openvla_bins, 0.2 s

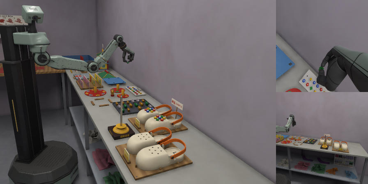R -95 -283 2046, -4 94 33, 82 -16 55, 4, tips 22 39 129, 25 69 131, 8 54 78, -13 50 69. Base. Camera 667, 4 -94 -33

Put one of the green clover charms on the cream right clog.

128 128 128 128 128 128 0 128 128 128 128 128 128 128 128 128 128 128 128 128 128 113
